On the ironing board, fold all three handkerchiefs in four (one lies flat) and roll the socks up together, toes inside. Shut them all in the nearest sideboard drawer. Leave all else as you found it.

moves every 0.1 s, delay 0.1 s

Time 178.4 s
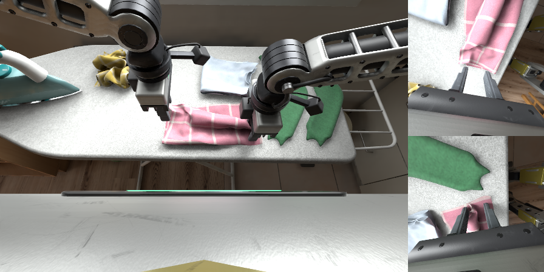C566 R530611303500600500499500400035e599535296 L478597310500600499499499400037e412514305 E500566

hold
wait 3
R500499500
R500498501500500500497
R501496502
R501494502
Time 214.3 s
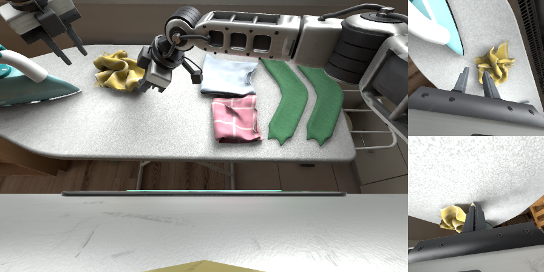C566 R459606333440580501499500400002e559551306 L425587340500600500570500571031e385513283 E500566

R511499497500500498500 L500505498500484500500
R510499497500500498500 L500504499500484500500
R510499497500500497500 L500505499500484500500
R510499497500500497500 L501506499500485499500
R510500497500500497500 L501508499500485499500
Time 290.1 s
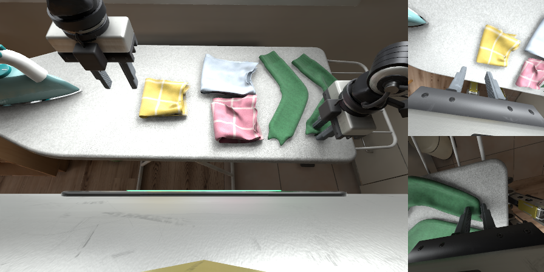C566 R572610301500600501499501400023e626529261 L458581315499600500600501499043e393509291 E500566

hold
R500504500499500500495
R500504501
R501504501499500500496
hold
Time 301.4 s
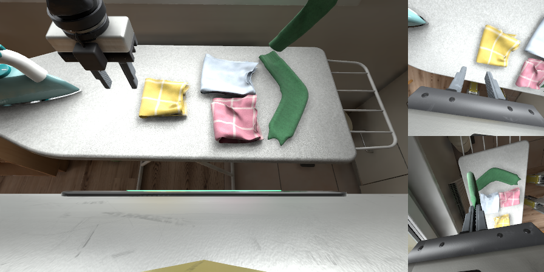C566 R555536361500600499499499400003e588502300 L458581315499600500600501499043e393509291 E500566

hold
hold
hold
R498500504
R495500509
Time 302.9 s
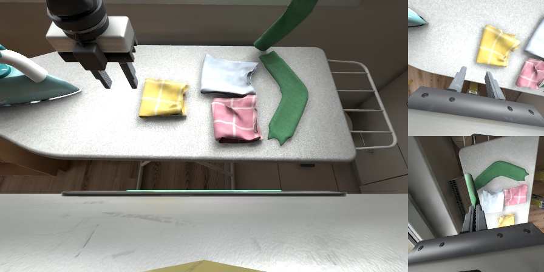C566 R548545364500600500499500400003e583505304 L458581315499600500600501499043e393509290 E500566

R500515482
R500515483
R500515483
R501515482
R501515482
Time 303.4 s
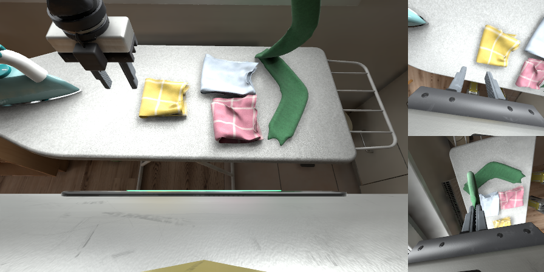C566 R548553355500600500499500400003e592508300 L458581315499600499600501499043e393509291 E500566

R500515483
R500515483
R500514483
R500514483
R500515483
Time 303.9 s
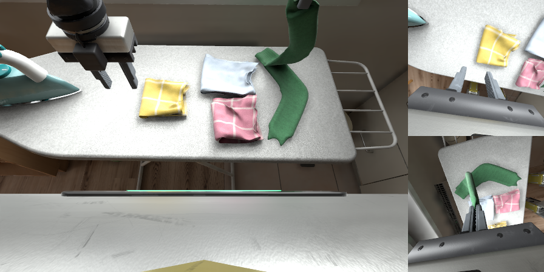C566 R548561345500600500499500400003e599512296 L458581315499600500600501499043e393509291 E500566

R501516483500500500500
R501516483501500500500
R500515484502500500500
R500516483
R500516483501500500500
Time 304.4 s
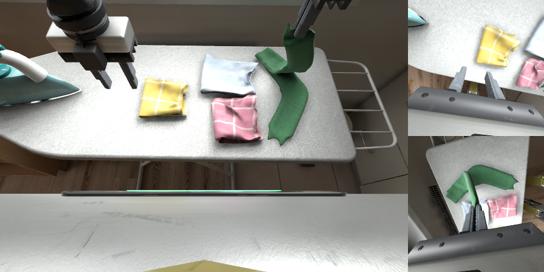C566 R548569336500600502499502400003e605515292 L458581315499600500600501499043e393509291 E500566

R500516484502500500500
R500516484
R500516484501500500500
R500516484502500500500
R501516484502500500500
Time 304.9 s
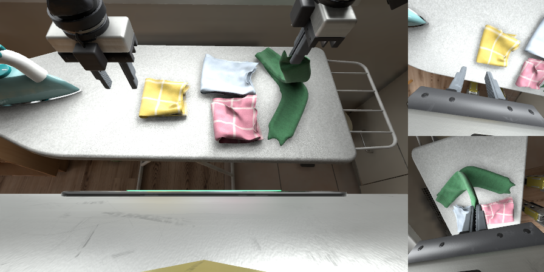C566 R548578328500600505499505400003e609519288 L458581315499600500600501499043e393509291 E500566

R500516484
R500516484501500501500
R500517484502500500500
R501517484502500500500e506503493
R500516485503500500500
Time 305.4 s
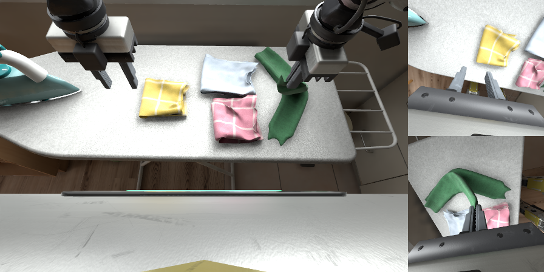C566 R548587319500600508499508400003e613523284 L458581315499600500600501499043e393509291 E500566

R500516485504500500500
R500517484504500500500
R501516485504500500500
R501515486503500500500
R500513488503500500500
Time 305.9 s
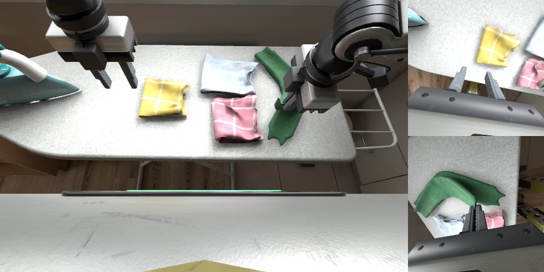C566 R548596311500599515499515401003e615526281 L458581315499600500600501499043e393509291 E500566

R500510492
R500506496501500500500
R500502498
hold
R501500500501500500500
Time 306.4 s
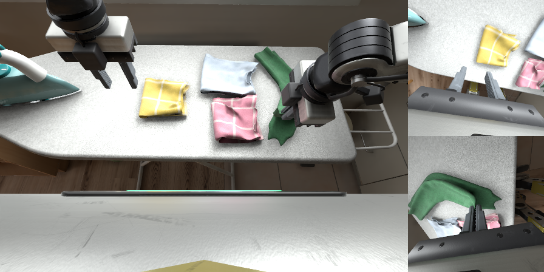C566 R548599307500599517499517401003e616528279 L458581315499600500600501499043e393509290 E500566

hold
hold
R500501499
R500502498
R500505495501500500500
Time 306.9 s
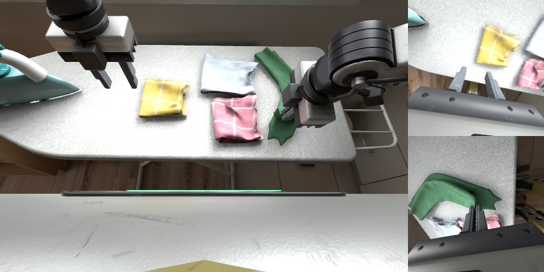C566 R549600307500598518499518402003e617529279 L458581315499600500600501499043e393509290 E500566

R500507493
R501508492501500500500
R501509491502500500500
R501509490
R500509491502500499500
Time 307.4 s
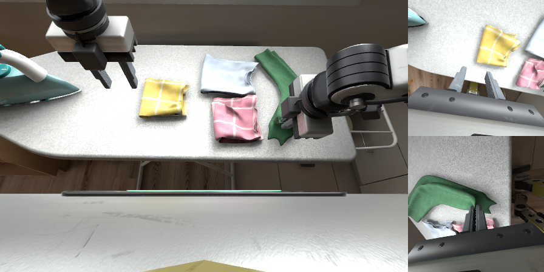C566 R549604303500598520499520402003e617531278 L458581315499600500600501499043e393509290 E500566

R500508492503500500500
R500507492503500500500
R500505494
R500503496501500500500
R500501498
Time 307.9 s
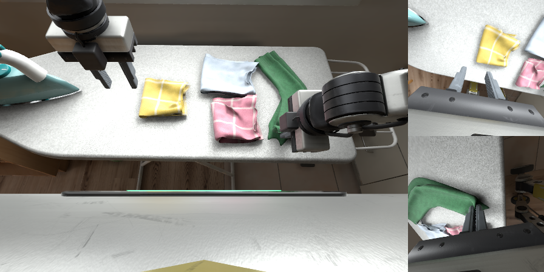C566 R549607299500597524499524403003e617534277 L458581315499600500600501499043e393509291 E500566

hold
R500500500
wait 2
R500500500500500500510
R500500500500500500503
R500500500500500500509
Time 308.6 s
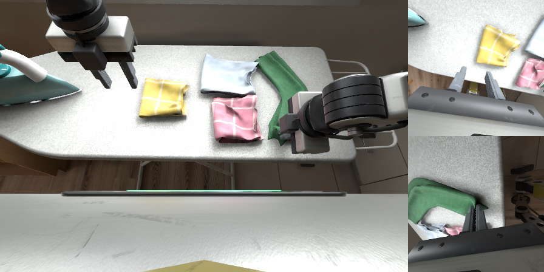C566 R549607299500597524499524403011e618534277 L458581315499600500600501499043e393509291 E500566

hold
hold
hold
R500499500500500500513
hold
R500498500500501500510
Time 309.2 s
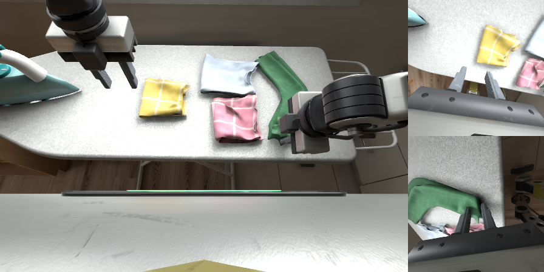C566 R549607299500597524499524403025e618534276 L458581315499600500600501499043e393509291 E500566

R500497500499502500500
R500496499497504501506
R499493499494507501500
R499489498491511502504
R498488499491512502500
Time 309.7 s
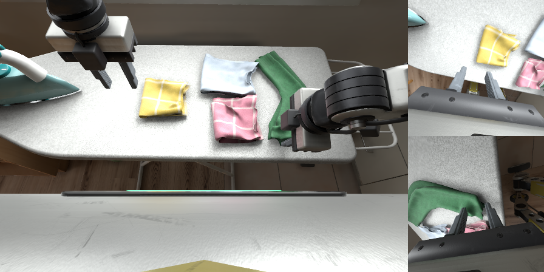C566 R549605298501598519493519402041e617533277 L458581315499600500600501499043e393509291 E500566

R499489499492513501500
R500491500493514501500e498493504
R500492500494514501503
R500494500495512501500
R500496500496510500500
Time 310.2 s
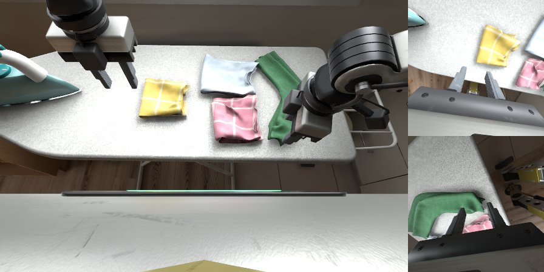C566 R548600298500600505468505405048e617530279 L458581315499600500600501499043e393509291 E500566

R500497500497508500500
R500498500498505500500
hold
hold
hold
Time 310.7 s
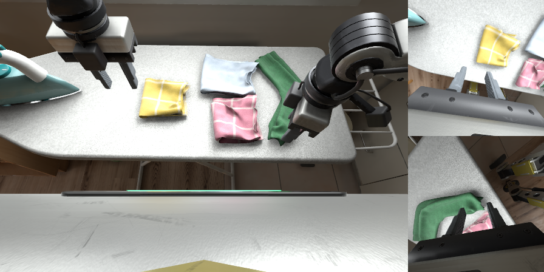C566 R548598298500600500457500410048e616529279 L458581315499600500600501499043e393509291 E500566

R500501500
R501502500
R501503500
R501505500500499500500
R502506500500498500500
R502506499
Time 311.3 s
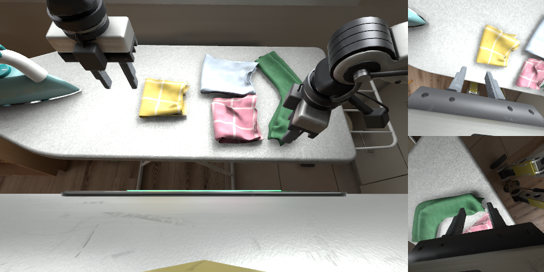C566 R549600298501600500458500409048e616530279 L458581315499600500600501499043e393509291 E500566

R502505500500499501497
R501505500500498501497
R501505500
R501506500500498500500
R501506500
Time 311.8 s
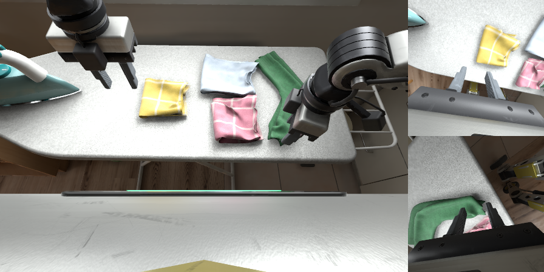C566 R550603298500600500461500408045e617531278 L458581315499600500600501499043e393509291 E500566

R501506500500499500500
R500506500500499500500
R500506500500499500500
R500505500500499500500
R500505500
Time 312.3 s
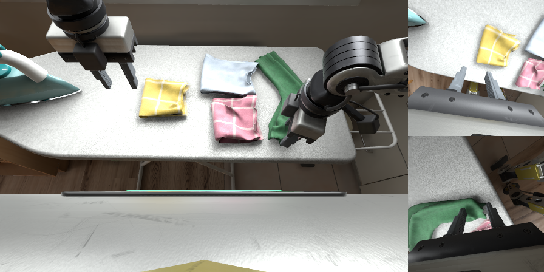C566 R550606298500600500463500407045e617533278 L458581315499600500600501499043e393509291 E500566

R500506500
R500506500
R500505500
R500505500
R500506500
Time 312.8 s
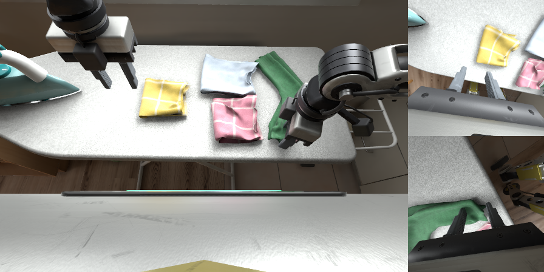C566 R550609298500600500463500407045e617534278 L458581315499600500600501499043e393509291 E500566

R500506500
R500506500
R500500500
hold
hold
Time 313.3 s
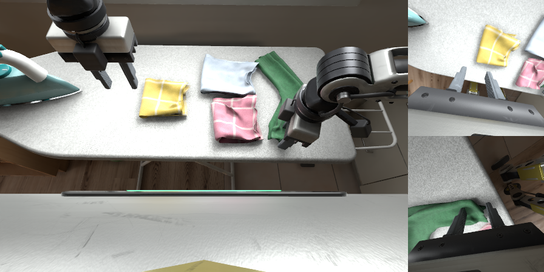C566 R550610298500600500463500407045e616534278 L458581315499600500600501499043e393509291 E500566

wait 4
R500502500
hold
R500502500
R500503500500500500495
hold
hold
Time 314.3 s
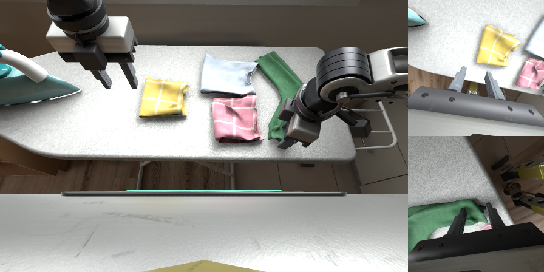C566 R550610298500600500463500407045e616535278 L458581315499600500600501499043e393509291 E500566

hold
R500503499499500500495
hold
R501502500499500501494
R501503501
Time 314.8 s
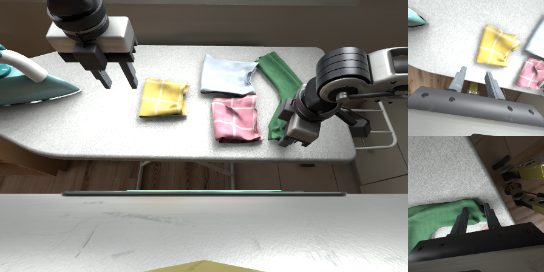C566 R550610299500600501462501407036e616535278 L458581315499600500600501499043e393509291 E500566

R501503501499499500495
R501503501
R501503500499500500495
R501503501
R501503501499500500494
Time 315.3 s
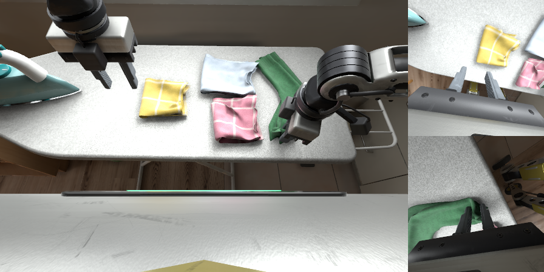C566 R550610300500600501463501407020e616534278 L458581315499600500600501499043e393509291 E500566

R501503501
R501503501499500500495
R501503502
R501503501499500500497
R501503502
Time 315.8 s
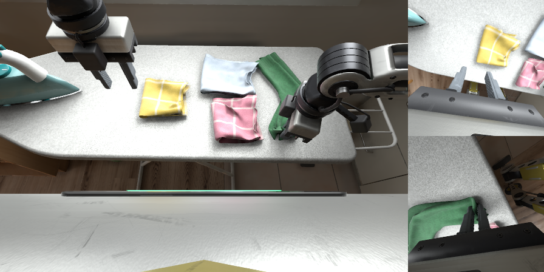C566 R551610301500600501463501407010e616534279 L458581315499600500600501499043e393509291 E500566

R501503502
R502503502
R502503503500501500495
hold
R502503503500500500500
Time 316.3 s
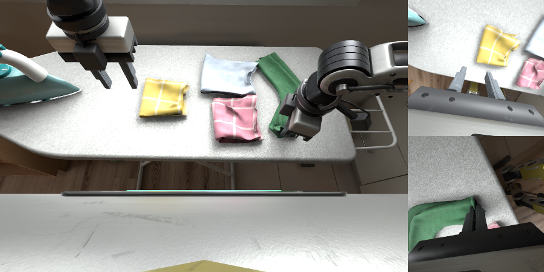C566 R551610301500600500463500407003e616534279 L458581315499600500600501499043e393509291 E500566

hold
hold
R501502502
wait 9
R501501501499500501500
R501500502497500501500
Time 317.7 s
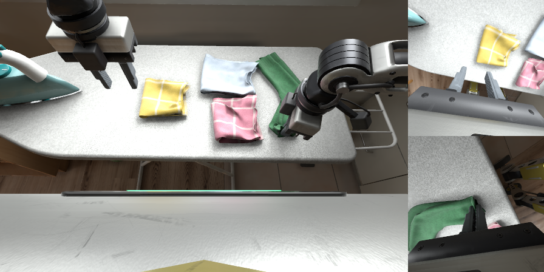C566 R551610302500600500463500407003e616534279 L458581315499600500600501499043e393509291 E500566

R502498502495500502500
R501495502493500503500
R500493502491501503500
R500493502491500503500
R501493501491500503500
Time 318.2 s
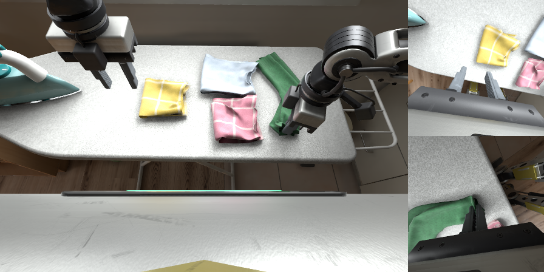C566 R552608302496599489463489408003e616533278 L458581315499600500600501499043e393509291 E500566

R501494500491500503500
R500495501494500503500
R500497501496500502500
R500498500
hold
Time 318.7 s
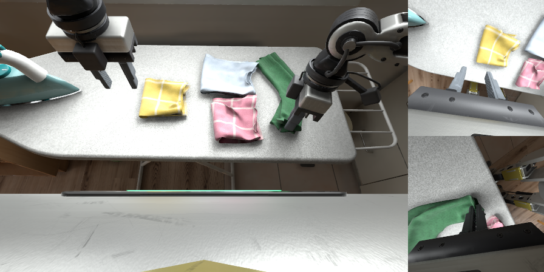C566 R552605303491597477464476410003e616532279 L458581315499600500600501499043e393509290 E500566

hold
hold
R500500501498500501500
R501500501496500501500
R501499502493500503500
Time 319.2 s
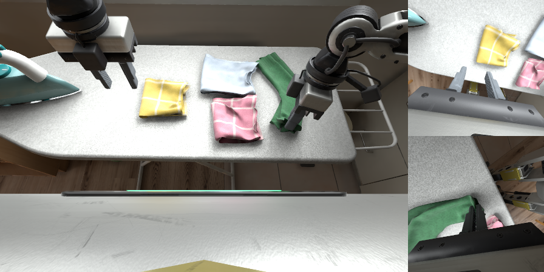C566 R552605303490596475464473411003e616533279 L458581315499600500600501499043e393509291 E500566

R501498503490500504500
R501498504487499504500
R502499505486499505500
R502500506486500506500
R502501506487500506500
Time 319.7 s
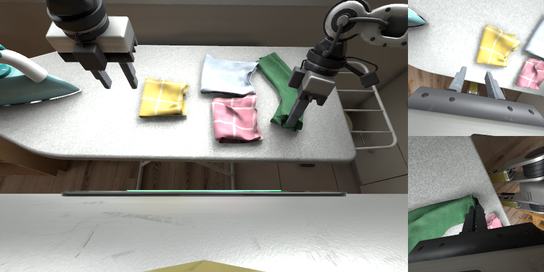C566 R553604305483587455468452419003e613534283 L458581315499600500600501499043e393509290 E500566

R502503506487500505500
R502503506489500504500
R502503504492500503500
R501502503495500501500
R500501501497500501500
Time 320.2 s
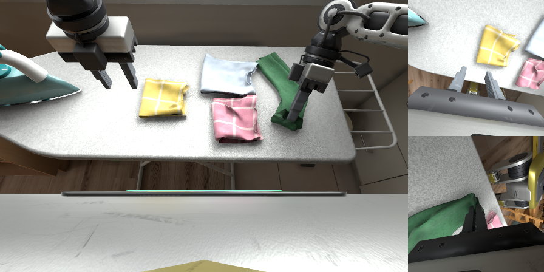C566 R554605308476575439473434430003e608538287 L458581315499600500600501499043e393509290 E500566

R500501500499500500500
hold
hold
R501501501
R501503502
R501504503501500500500
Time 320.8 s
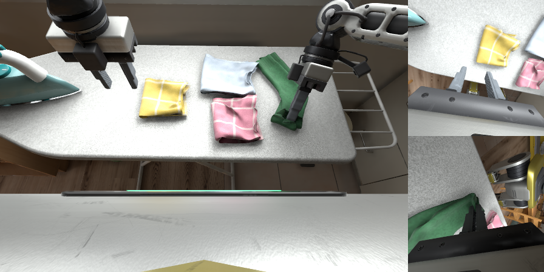C566 R554606308476574438473433431003e607539288 L458581315499600500600501499043e393509291 E500566

R501505503502500499510
R501504503506500498504
R501503503510500496495
R502502503513500495500
R501502502514500495505e509490493
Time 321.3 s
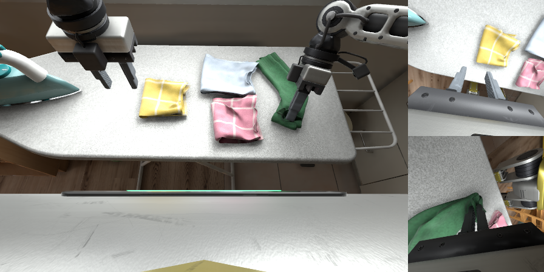C566 R554608310479582446470442424007e608538287 L458581315499600500600501499043e393509291 E500566

R501501502513500495500
R501501502513500495504
R501501502513500495500
R500502501513500495504
R501502502513500495500
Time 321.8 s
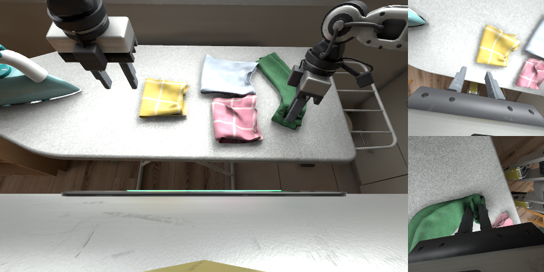C566 R555608311487593465466463413014e613534283 L458581315499600500600501499043e393509291 E500566

R501501503513500496505
R501501503513500496500
R501502502512500495504
R501501502511500495500
R501501502510500496500
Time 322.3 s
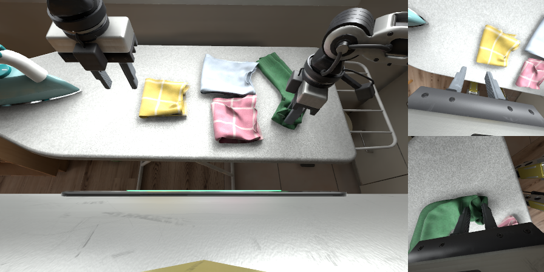C566 R555609312496599491464490407027e615533280 L458581315499600500600501499043e393509291 E500566

R501501502507500497500
R500501501504500498500
hold
hold
hold
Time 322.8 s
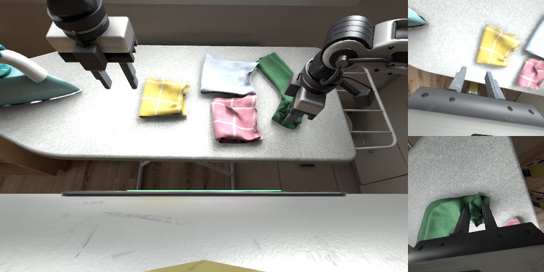C566 R555609313500600500464500407027e616533279 L458581315499600500600501499043e393509291 E500566

hold
R501498500
R501495500
R500491500
R499487500500501500503
R500486500
R500488500501500500500
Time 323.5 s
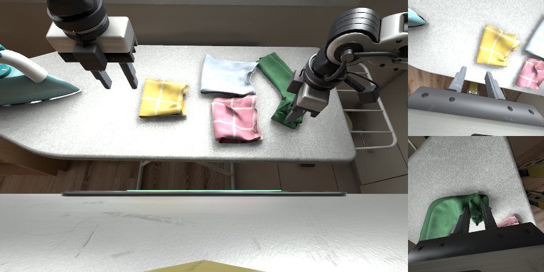C566 R555605312500600500463500407030e616531279 L458581315499600500600501499043e393509291 E500566

R499493499505500499500e502495498
R498497496509500497500e501495499
R496499492510500496500e500499500
R494499489511500496500
R493500488510500496500
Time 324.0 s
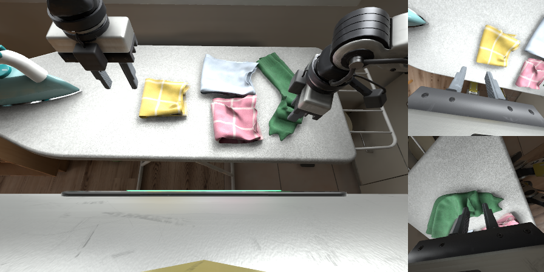C566 R555602311504599511463511408030e617529278 L458581315499600500600501499043e393509291 E500566

R493500488508500497500
R494500491506500498500
R496500494503500498500
R499500497501500499500
hold
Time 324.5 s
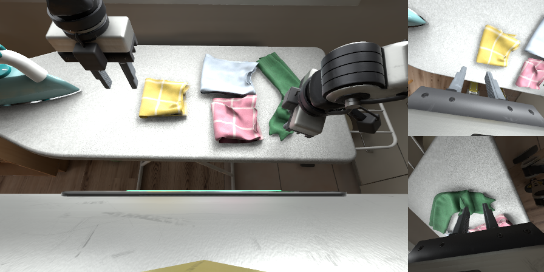C566 R551601306509597524464526410030e615532280 L458581315499600500600501499043e393509291 E500566

hold
hold
L501501500501502499503
L503501500501504499505
L505502500503507498500
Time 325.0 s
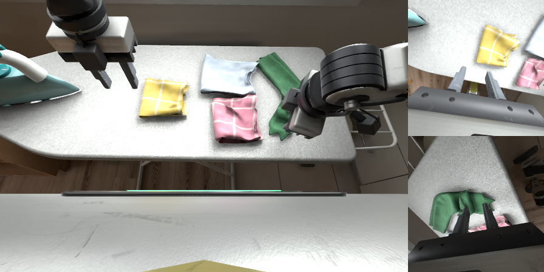C566 R551601305509597524464526410030e616532280 L458581315500600500600500498046e393510290 E500566

L508502501504510496504
L510503501505513494500
L511504501506514494504
L512504501506515494500
L512504501506515494505
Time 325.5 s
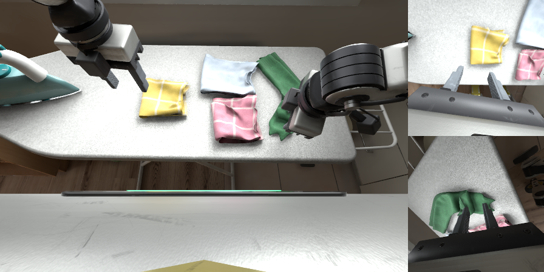C566 R551601305509597524464526410030e616532280 L463582316508599507597493478056e391512290 E500566

L511504501506515494500
L511504501506515494504
L512504500506516494500
L512504500506516494504
L511503501506515494500e499503498
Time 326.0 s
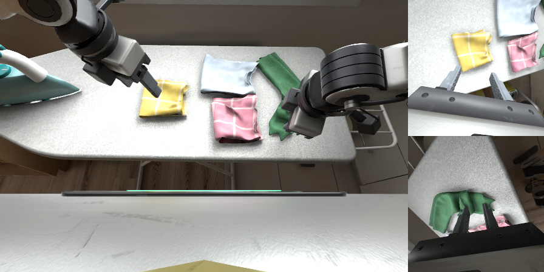C566 R551601305509597524464526410030e616532280 L468584316521597513588487453065e389515288 E500566

L511504501505515494504
L512504501506515494500
L512504501506515494505
L511503501506515494500
L511504502506515494504
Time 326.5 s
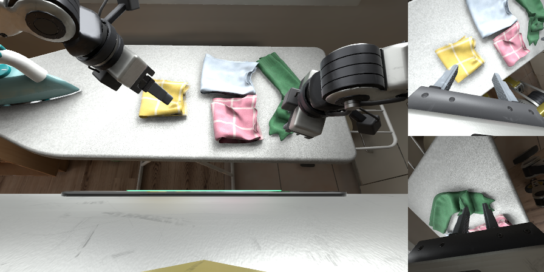C566 R551601305509597524464526410030e616532280 L475587316537592515566485427078e388518288 E500566

L511504501506515494500
L512504501506515494504
L512504501506515494500
L511504501506515494504
L511504500506515494500
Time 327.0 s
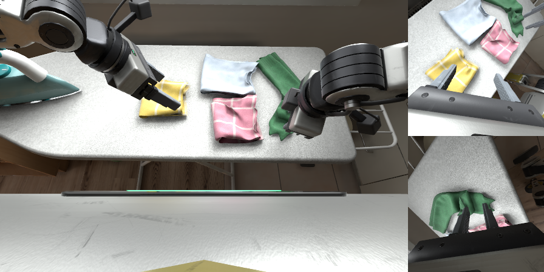C566 R551601305509597524464526410030e616532280 L481589317549586513544488411086e388522288 E500566

L511504501506516494505
L512504501506516494500e503506504
L512504501506515494503e504504505
L510503500505513495500e504506504
L508503501504512495500
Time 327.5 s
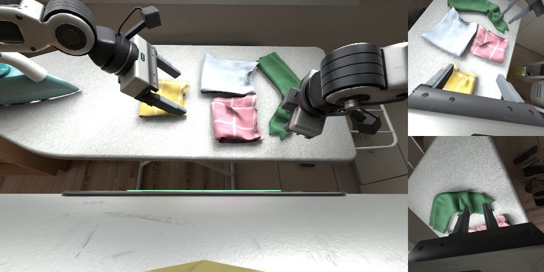C566 R551601305509597524464526410030e616532280 L488591317563578504513495401098e390525289 E500566

L506502501503509496500
L504501500502505498500
hold
hold
L500500500
